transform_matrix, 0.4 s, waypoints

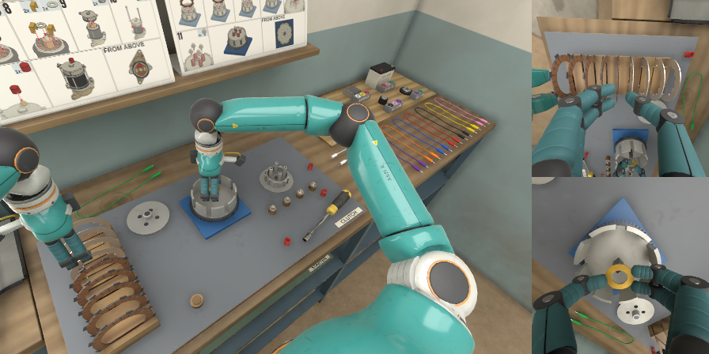R 577 -98 103, -1 0 -100, -81 58 0, 29, tips 0 -25 130, 12 21 131, -12 21 131. L 524 215 186, -1 0 -100, 100 -1 -1, 14, tips 0 16 145, 12 -15 147, -12 -15 147. Base. Camera 130 133 692, 50 -47 -73, -60 -79 9
right matrix: -0.584 -0.811 -0.006 0.577 -0.811 0.584 -0.003 -0.098 0.006 0.003 -1.000 0.103; gripper: 0.029; thumb: 0.000 -0.025 0.130; index: 0.012 0.021 0.131; middle: -0.012 0.021 0.131
left matrix: 0.011 1.000 -0.005 0.524 1.000 -0.011 -0.001 0.215 -0.001 -0.005 -1.000 0.186; gripper: 0.014; thumb: 0.000 0.016 0.145; index: 0.012 -0.015 0.147; middle: -0.012 -0.015 0.147
base: 0.000 0.000 0.000

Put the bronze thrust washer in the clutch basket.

right matrix: -0.585 -0.811 -0.006 0.577 -0.811 0.585 -0.003 -0.101 0.006 0.003 -1.000 0.094; gripper: 0.014; thumb: 0.000 -0.021 0.128; index: 0.012 0.018 0.130; middle: -0.012 0.018 0.130
left thumb: 0.000 0.016 0.146
